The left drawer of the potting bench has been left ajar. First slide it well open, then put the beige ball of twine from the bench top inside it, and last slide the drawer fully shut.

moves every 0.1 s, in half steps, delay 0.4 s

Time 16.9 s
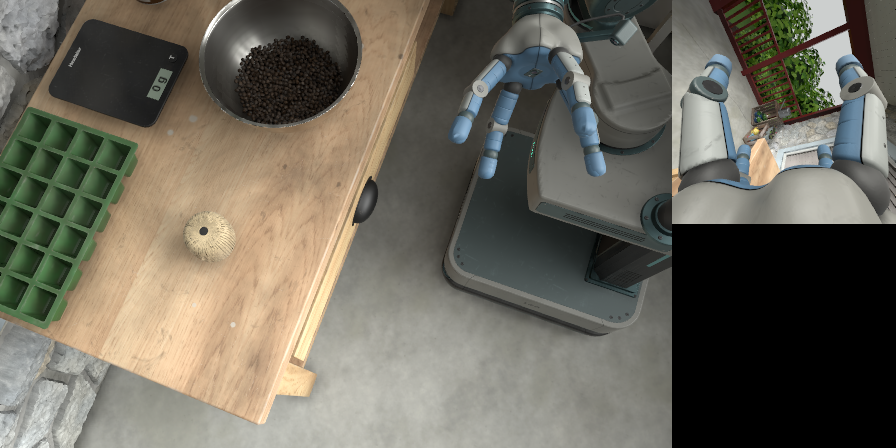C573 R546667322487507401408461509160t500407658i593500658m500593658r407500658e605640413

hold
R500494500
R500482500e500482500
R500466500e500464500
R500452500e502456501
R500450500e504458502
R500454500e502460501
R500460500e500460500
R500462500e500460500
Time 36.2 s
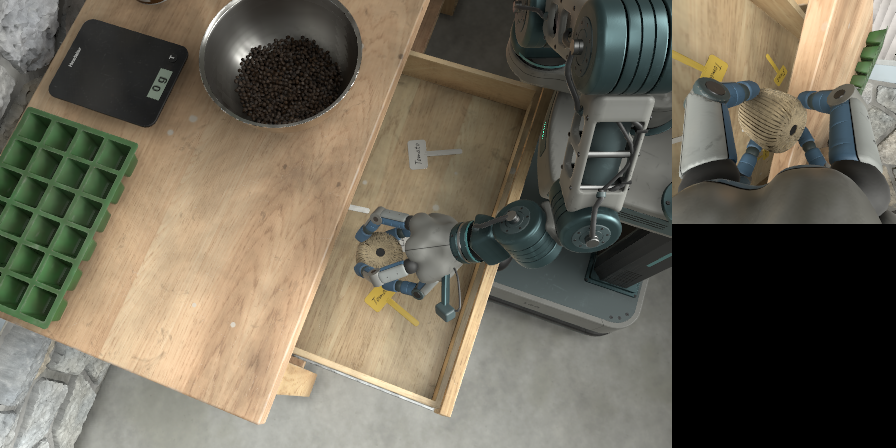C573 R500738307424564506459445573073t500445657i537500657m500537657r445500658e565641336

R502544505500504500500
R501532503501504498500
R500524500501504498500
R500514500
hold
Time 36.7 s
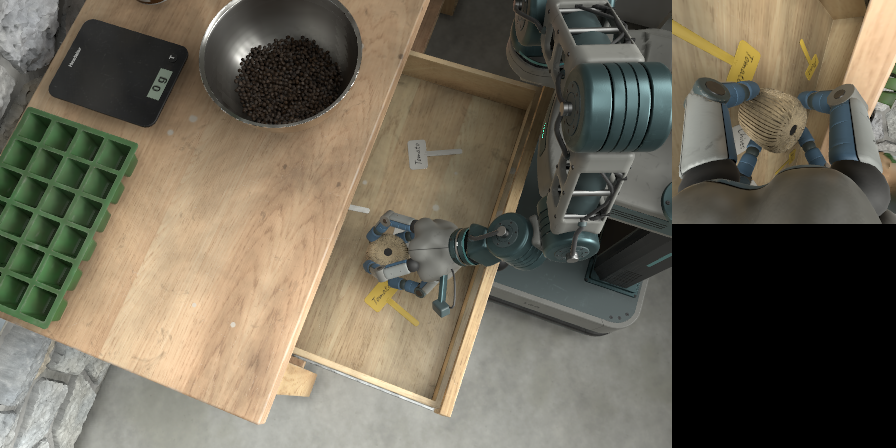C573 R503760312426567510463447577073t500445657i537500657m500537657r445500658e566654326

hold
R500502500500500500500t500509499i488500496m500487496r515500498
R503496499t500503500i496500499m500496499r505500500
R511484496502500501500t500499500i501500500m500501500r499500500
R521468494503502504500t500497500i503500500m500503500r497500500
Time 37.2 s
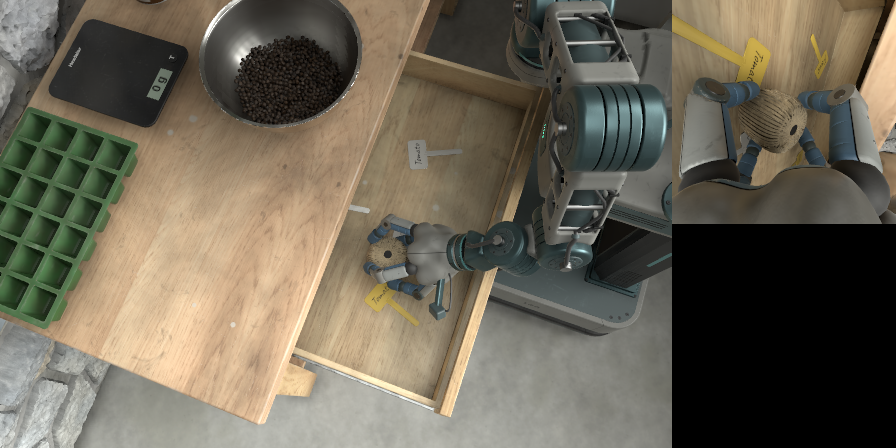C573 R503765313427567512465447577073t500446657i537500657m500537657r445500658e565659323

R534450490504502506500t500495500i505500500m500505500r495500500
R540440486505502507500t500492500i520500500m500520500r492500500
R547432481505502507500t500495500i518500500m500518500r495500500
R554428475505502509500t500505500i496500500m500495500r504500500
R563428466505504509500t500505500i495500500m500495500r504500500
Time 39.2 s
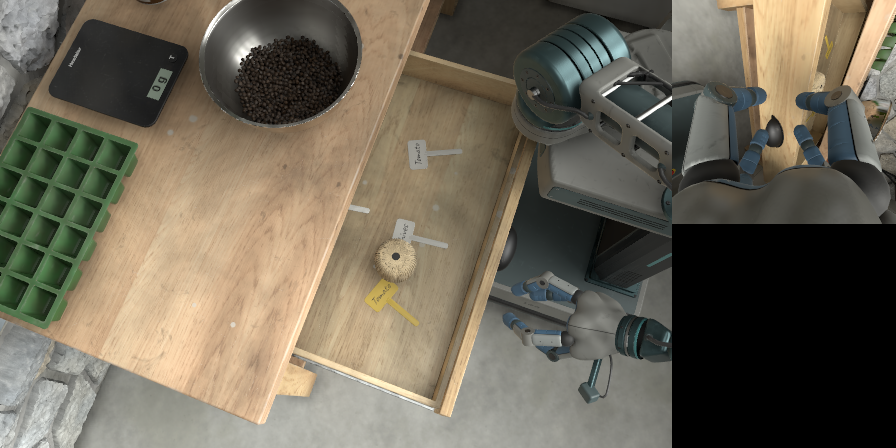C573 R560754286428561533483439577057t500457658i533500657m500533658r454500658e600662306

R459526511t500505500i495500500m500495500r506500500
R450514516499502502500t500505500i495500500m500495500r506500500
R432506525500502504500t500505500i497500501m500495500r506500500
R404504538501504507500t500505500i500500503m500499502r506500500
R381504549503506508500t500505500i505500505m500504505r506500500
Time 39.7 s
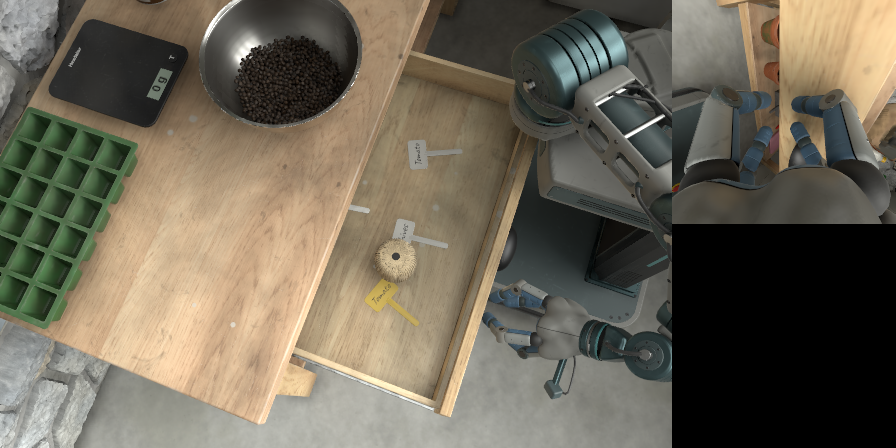C573 R552773289428561534487440579040t500466658i524500657m500525657r464500658e597678303

R374506552505506509500t500505500i506500506m500505506r506500500
R379506552505504509500t500505500i505500505m500504505r506500500
R384506550505504509500t500505500i504500505m500503504r506500500
R384506550505504509500t500505500i504500504r506500500
R384506550504504511500t500505500i503500504m500502504r506500500
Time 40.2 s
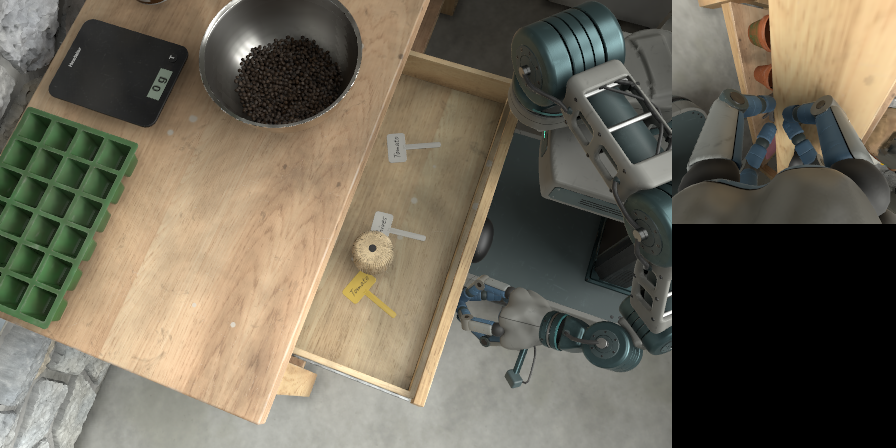C573 R536773294426557535490439579019t500473658i511500653m500511653r472500658e590679303

R384506550502504510500t500505500m500502503r506500499
R387506550503502508500t500505500i503500503r506500500
R387506550503502508500t500505500i502500503m500501502r506500500
R386506551504502511500t500505500r505500500
R386504551502502510500t500506500r506500500
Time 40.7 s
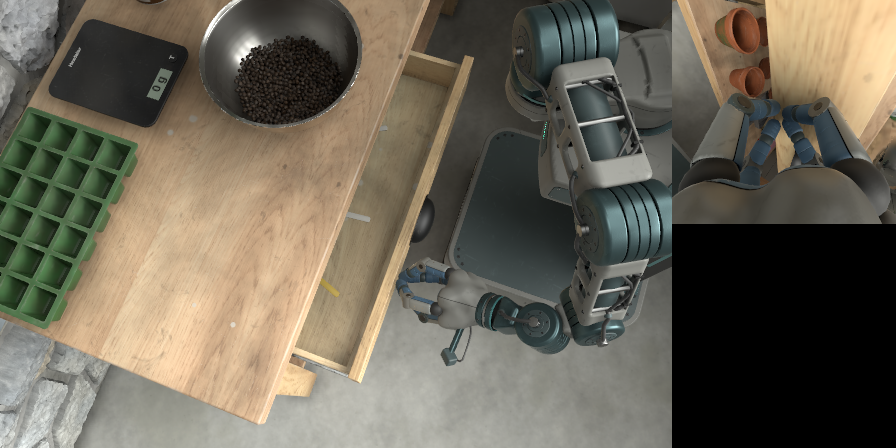C573 R510773303422550538497436577010t500481658i510500655m500510655r481500658e576683303

R391504549502502510500t500506500i502500502r506500500
R410504543501500507500t500507499r507500499
R432504534502500505500t500507499i504500502r507500499
R457502524t500506497i503500500m500502500r508500496
R473502518t500507496i501500499m500500499r510500495
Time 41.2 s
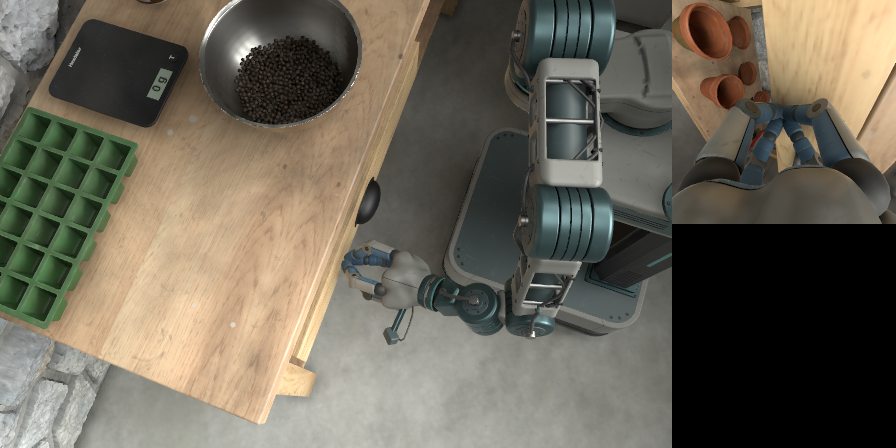C573 R486774312418542539503435576003t500487659i510500656m500510656r487500659e560688305

hold
hold
Ri501500501m500501501
R480500515
R476500517501502503500t500506497i502500501r508500496
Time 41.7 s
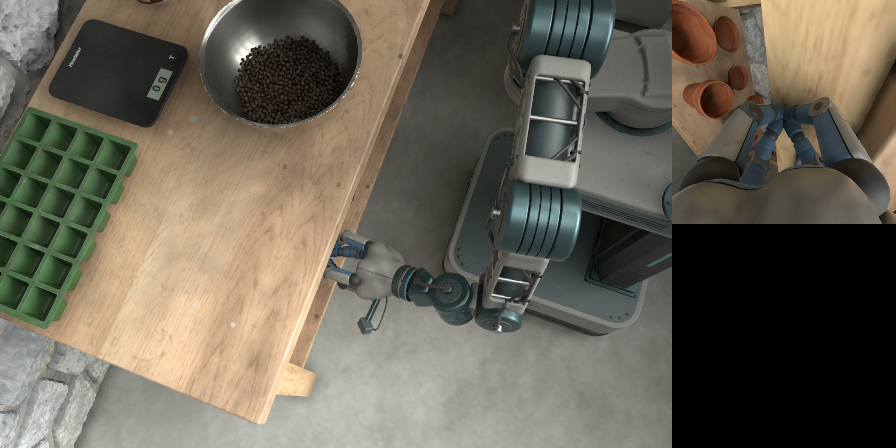C573 R476774316417539539505435576001t500490659i510500654m500510655r489500659e552692307

R472500517
R472500517503502504500
R472500517t500505497
R472500517501502503500t500513492i489500495m500489494r520500488
R472500517501502503500t500522486i477500486m500477485r532500477
R472500517t500526483i471500480m500471479r537500471
R472500517501500503500m500471480r536500472
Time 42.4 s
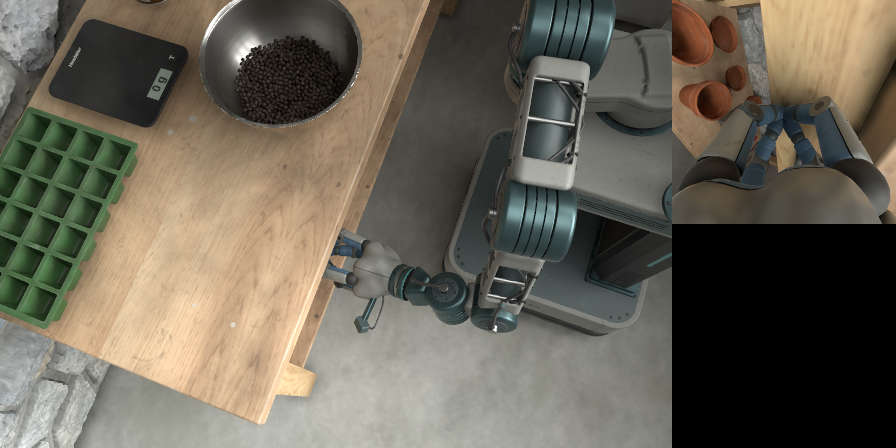C573 R474774317416537540506434575001t500490659i510500654m500510654r489500659e550694307

R471500519m500471480
R466498519i471500480
R497502501500500500500m500470480
hold
hold
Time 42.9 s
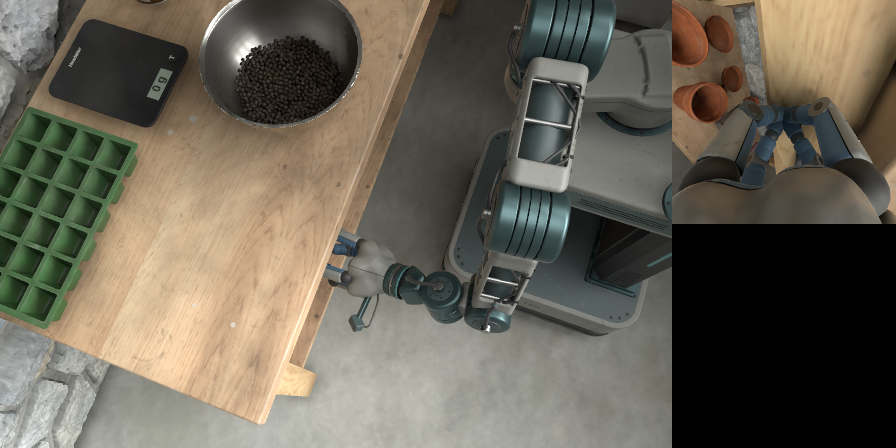C573 R472774318415536540507434575000t500491657i509500653m500509654r491500658e549695307

Ri470500480m500470479
Rm500469479
Rr536500472
R503498499t500521486i474500482m500473481r532500476
R520498492t500498497i498500496m500498496r507500492
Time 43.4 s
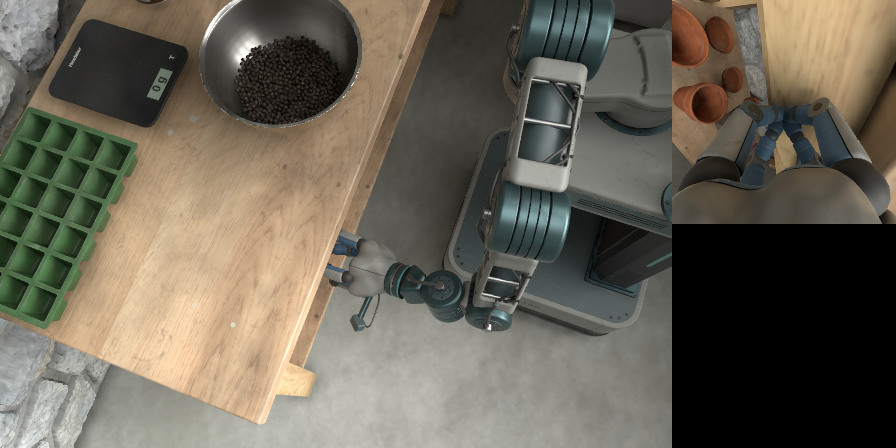C573 R472775317415536539506434575000t500491657i509500654m500508654r491500658e549695307

R544494483t500461503i535500504m500535503r467500501
R567490472t500450501i551500503m500551502r454500500
R578488467t500461500m500545502
R581484466t500480497i527500499m500527499r471500498
R573482469
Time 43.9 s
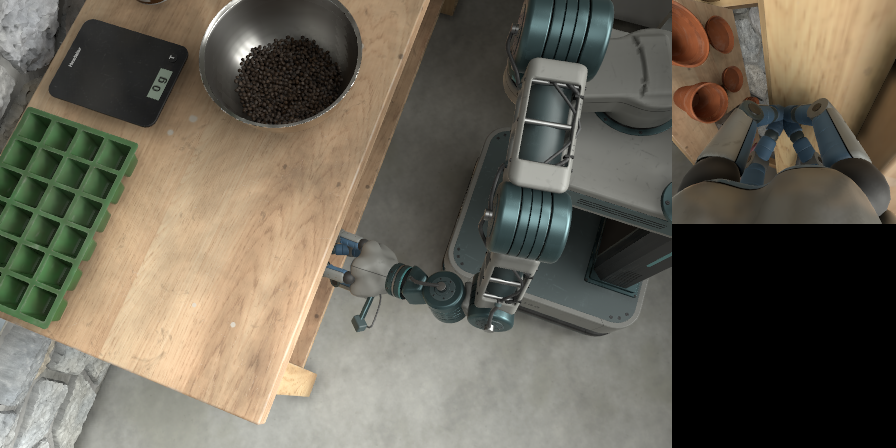C573 R474775317415536539507434575000t500490657i509500655m500509655r490500658e551695307

R559482475i504500499r493500499
R541486484i501500500m500501500r498500500
hold
R505498498t500501500i499500500m500499500
Rr501500500
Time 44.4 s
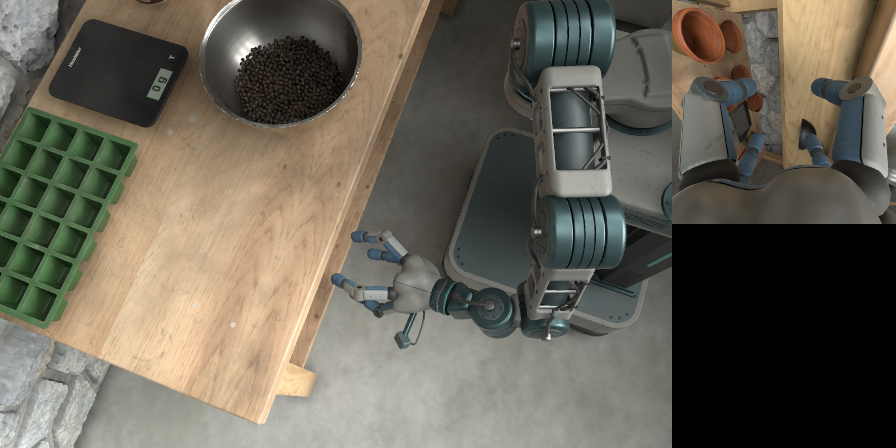C573 R494771308415536539506434575102t500440657i561500658m500560657r440500657e568690302

hold
hold
hold
hold
hold
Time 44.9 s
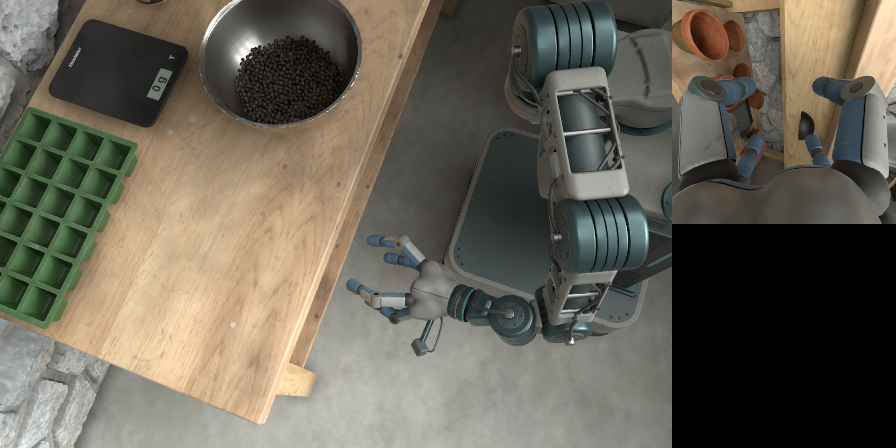C573 R498769307415536539506434575102t500440657i561500658m500560657r440500658e570690301

hold
hold
hold
hold
hold
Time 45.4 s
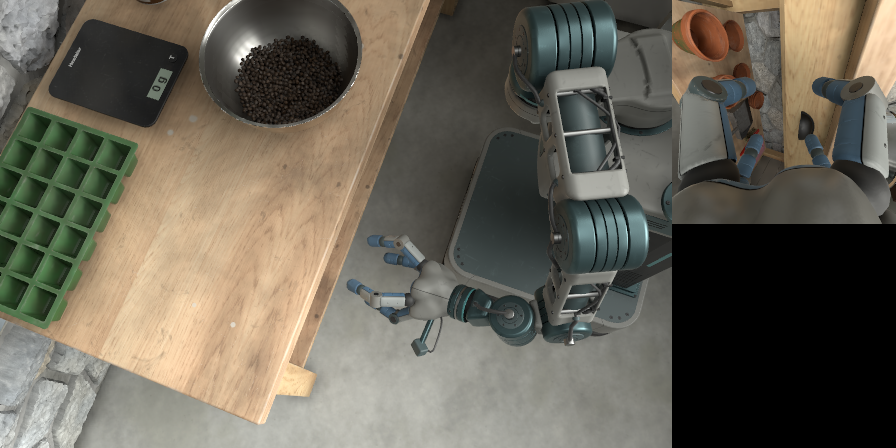C573 R498769307415536539507434575101t500440657i560500658m500560657r440500658e570690301

hold
hold
hold
hold
hold
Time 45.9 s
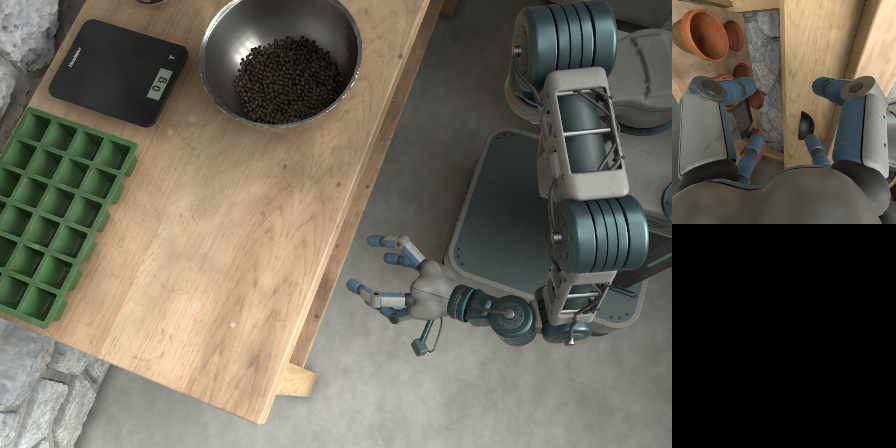C573 R498769307415536539507434575101t500440657i560500658m500560657r440500658e570690301

done
